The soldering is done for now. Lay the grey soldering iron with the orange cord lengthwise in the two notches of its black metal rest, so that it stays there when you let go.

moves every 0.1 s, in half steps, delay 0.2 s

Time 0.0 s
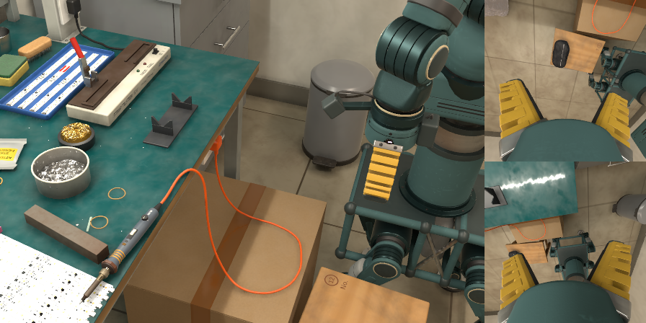C540 R514624563500600500532500595087e581528581 L553629403500600500532500595087e592516442

hold
L489502501500496500500
L472508504500488500500
L449516507500478500500
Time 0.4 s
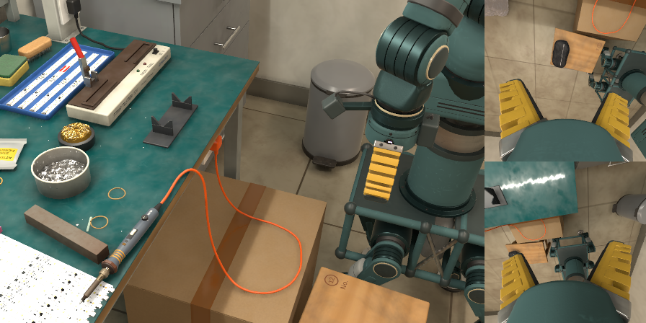C540 R514624563500600500532500595087e581527581 L552629403500600500532500595087e592516442

L430522509500470500500
L413526511500464500500
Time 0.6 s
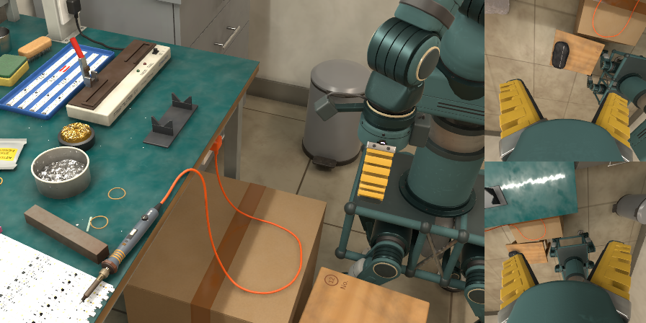C540 R514624563500600500532500595087e581527581 L549630403500600500527500596087e590517441

L411526512500462500497
L407526514500460500500
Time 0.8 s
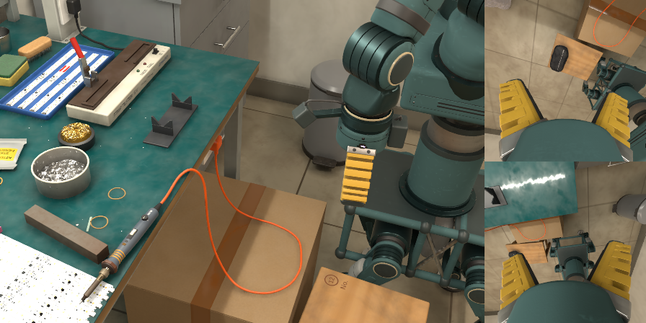C540 R514624563500600500532500595087e581527581 L541632404500600500515500599087e586519440

L409526513500460500493
L410528511498460501500
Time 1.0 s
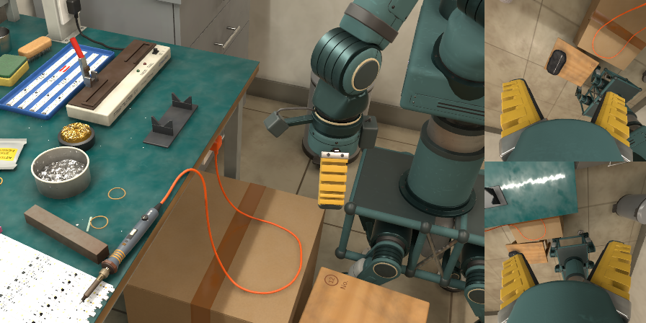C540 R514624563500600500532500595087e581527581 L531635406501600500501500600084e580523438

L408528512498458501492
L408526512501460502500
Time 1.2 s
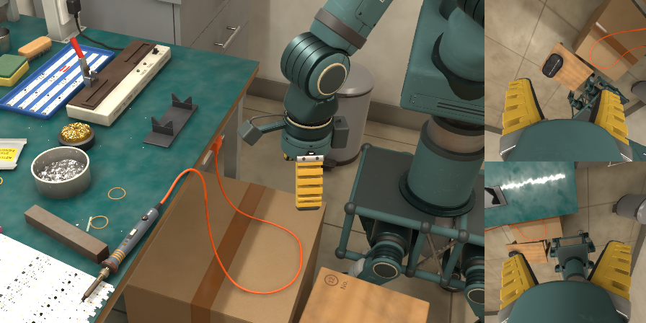C540 R514624563500600500532500595087e581527581 L522638407501600500487500599078e573526437

L409526513501460502491
L409528513498460501500
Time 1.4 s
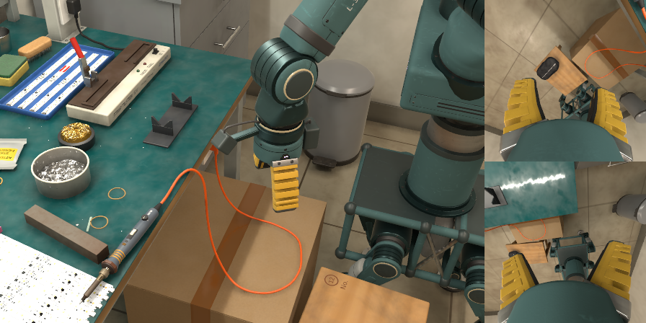C540 R514624563500600500532500595087e581527581 L512640408501600500472500596071e566531438

L409528513498460501491
L408526512500460500500
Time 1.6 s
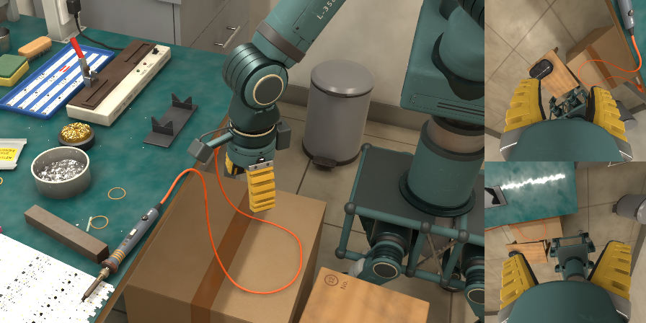C540 R514624563500600500532500595087e581527581 L503643409500600501458500591064e559536438

L408526512500460500492
L410528511498462501500
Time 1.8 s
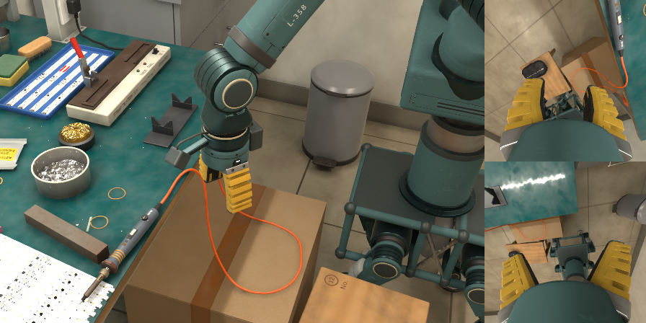C540 R514624563500600500532500595087e581527581 L496645410500600500449500586057e553542440

L411528512499462503500
L411530512501462502500
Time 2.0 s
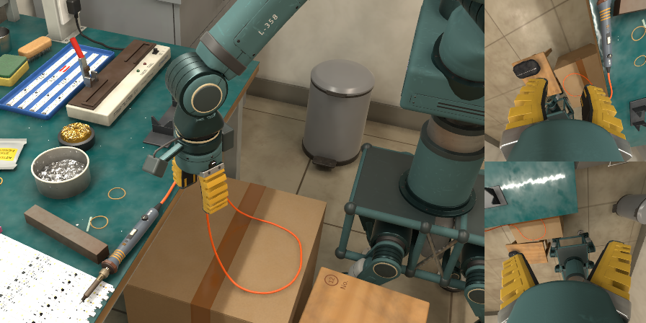C540 R514624563500600500532500595087e581527581 L486648411501600500437500577050e546548442

L413536511500460500500
L417546511498460501500
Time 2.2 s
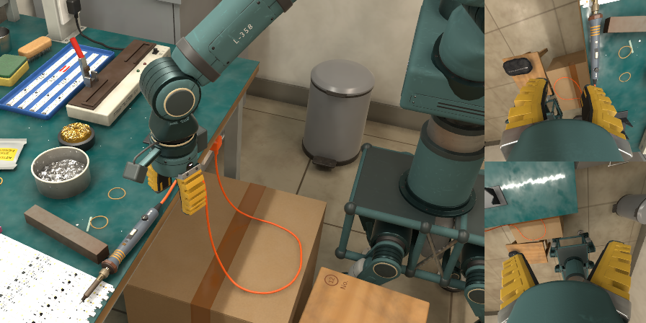C540 R514624563500600500532500595087e581527581 L475652413500600500424500566050e540556444

L428556510498462501500
L447556507499470503500
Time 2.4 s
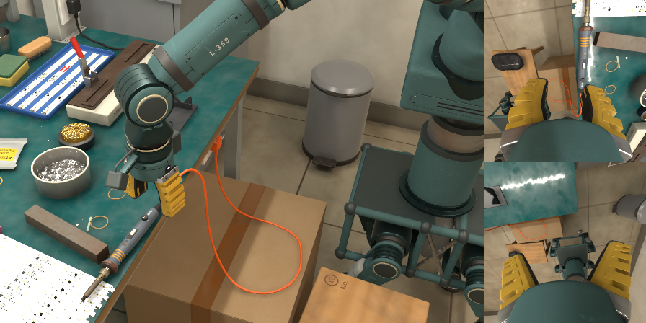C540 R514624563500600500532500595087e581527581 L465656414501600500416500554050e535566446

L471548502
L490532499
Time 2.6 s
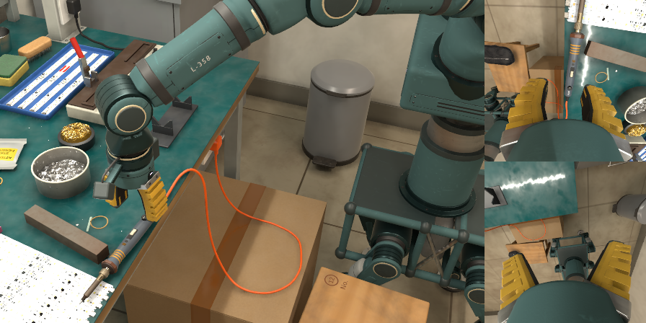C540 R514624563500600500532500595087e581527581 L460660415501600500411501545050e530579448

L497516499500500500500
hold
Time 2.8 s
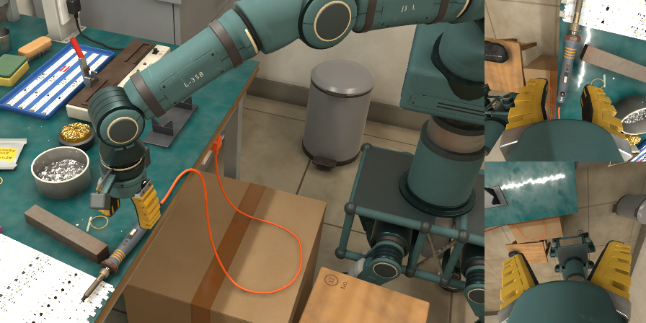C540 R514624563500600500532500595087e581527581 L456666415500600500408500539050e529588448

hold
hold
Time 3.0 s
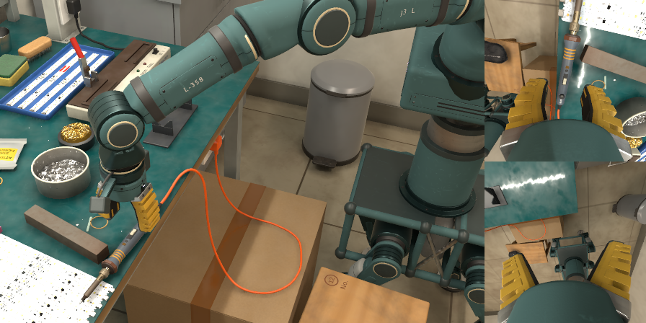C540 R514624563500600500532500595087e581527581 L456667416500600500408500539050e529590448

L500502500
L500514500
L500528500
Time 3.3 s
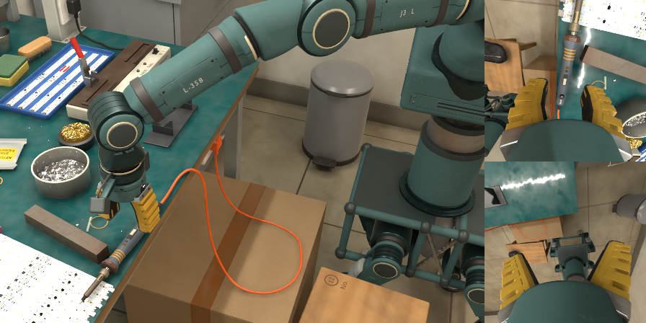C540 R514624563500600500532500595087e581527581 L456667415500600500408500539050e529591448

L500546500
L500558500
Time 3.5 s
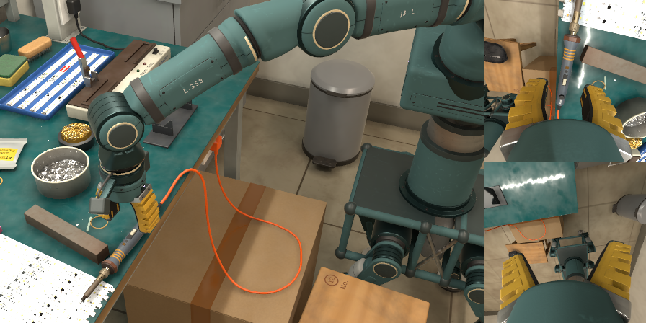C540 R514624563500600500532500595087e581527581 L456667415500600500408500539050e529592448

L502554499
L500540500501502502500
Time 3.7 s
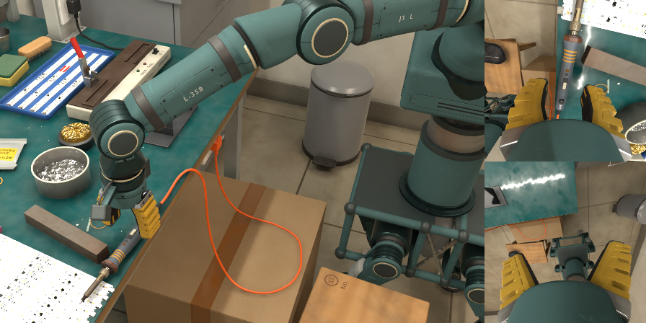C540 R514624563500600500532500595087e581527581 L456672415500600500408500539050e529596448

L500520500
hold
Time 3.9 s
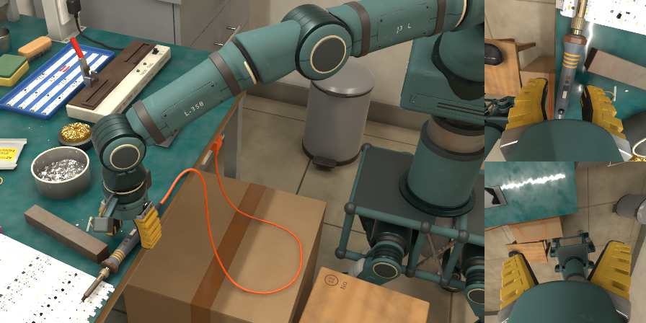C540 R514624563500600500532500595087e581528581 L456678415501600500408500539050e529603448

hold
L500498500500500500461
